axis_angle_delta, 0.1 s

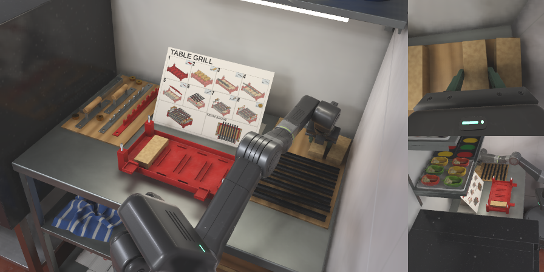R 805 -416 33, 48 -13 -87, -27 -96 0, 56. Base. Camera -440 -106 982, 78 8 -62, 15 -99 6

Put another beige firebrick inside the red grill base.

position: 0.0 0.0 -0.1; rotation: 0.11 0.34 -0.93 0.1; gripper: 4.5
